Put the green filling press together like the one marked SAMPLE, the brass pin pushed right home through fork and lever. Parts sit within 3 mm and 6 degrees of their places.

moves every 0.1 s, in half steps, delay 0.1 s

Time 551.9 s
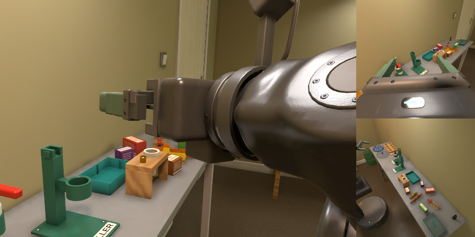C514 R494513334443512581582509556110e574456345

hold
B501497498
B503489493
R499500504 B505479487
B507468481
B510459475
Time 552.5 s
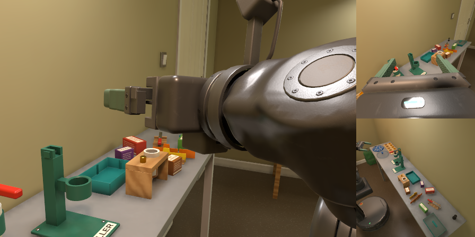C514 R493513343446512583584509554110e574456350

B512451470
B513444466
B513439463
B513436461
B514435460
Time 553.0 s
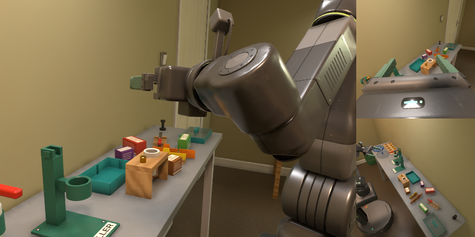C514 R495513385456512589590509543110e576456379

B514436460
B513439462
B512443465
B512449468
B510456472
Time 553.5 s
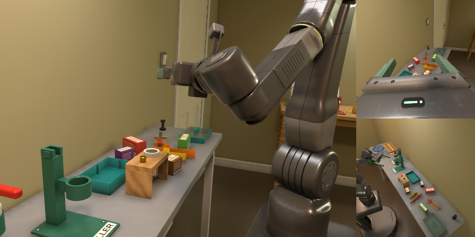C514 R505513432469512594595509530110e583456415

B508465478
B506475485
B504485491
hold
hold
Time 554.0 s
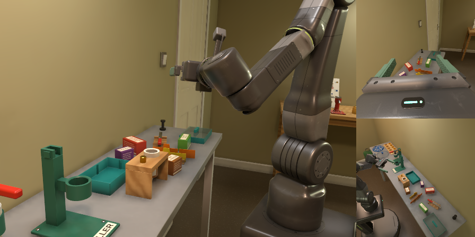C514 R511513452476512596597509524110e589456433

hold
hold
hold
hold
hold
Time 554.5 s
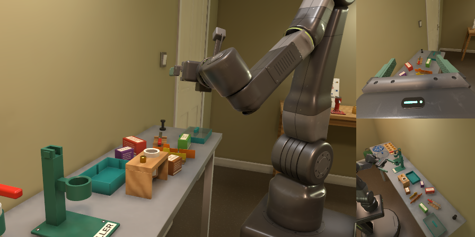C514 R511513451475512596597509524110e589456433

R494514501494496495468
R486532499485492490500
R477556497477484484500
R470574496471478479500
R465584495465474476500
R464588494462472474500
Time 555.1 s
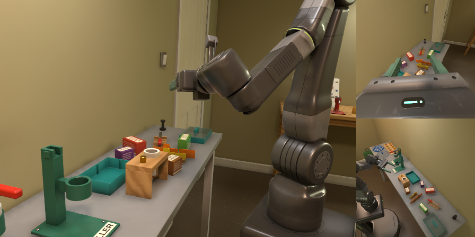C514 R506525450468530590594502533078e590456433

R464590491462468474500
R465590489461466475500
R468582489462466480500
R471572492466468482500
R473562501477478487500
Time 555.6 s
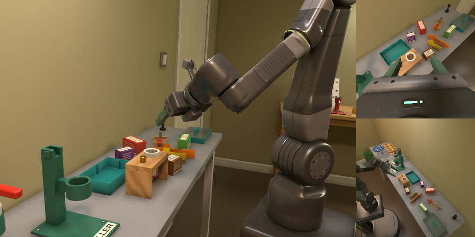C514 R496549448457566562581498559078e591456433

R475550511489490494500
R480538515
R486526514
R492512509
R497504503
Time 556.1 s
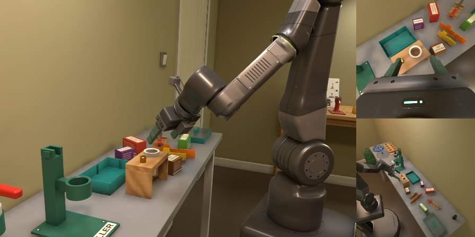C514 R490561450455574550574500567078e582456430

hold
hold
R494508508
R485522519
R476534527
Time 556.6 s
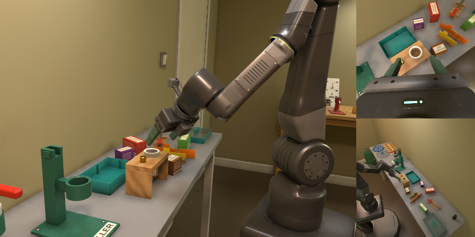C514 R489563451455574550574500567078e580456429

R473540530
R477536525
R484528520
R489520514
R492516509
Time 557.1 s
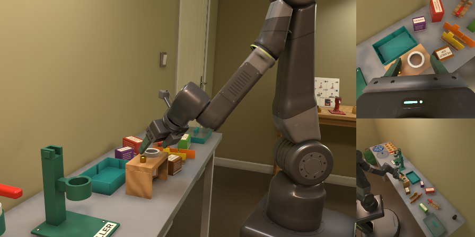C514 R483572458455574550574500567078e565458429

R498508506
R500502503
hold
R500498500500498500463
hold
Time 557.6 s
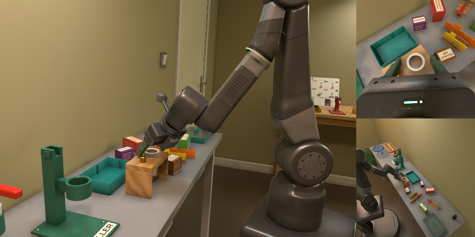C514 R482574459455574550574500567078e562458430

hold
hold
hold
hold
hold
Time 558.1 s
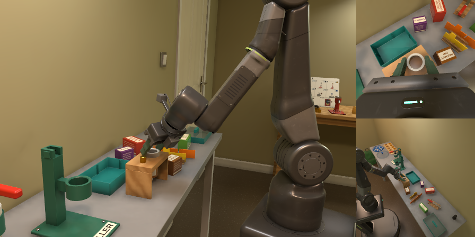C514 R482574459455574549574500568048e562458430

hold
R502482501500500500504
R502462501
R502438501
R500420500
R501414498
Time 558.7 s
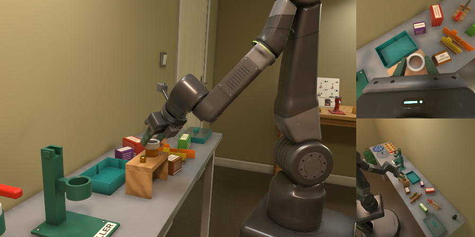C514 R482564459455574549573500568048e570457430

R501414498
R498414493
R493418484
R481432466500492500500
R471448447498484499500
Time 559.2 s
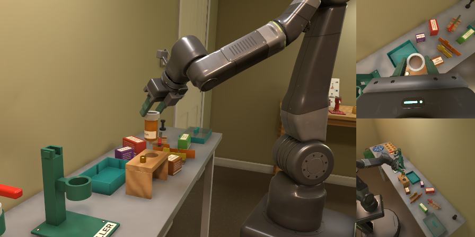C514 R480542456454574549573500568048e587456431

R460468429497476497500
R452482414497470497500
R448490406498468499500
R448494403498468499500
R448494403498470499500
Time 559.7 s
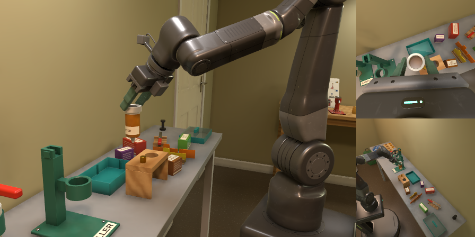C514 R468535434446576535554500584048e584456430

R448492403499470502500
R448492403499468502500
R451492405500468503500
R453494409500470503500
R458498416500470503500
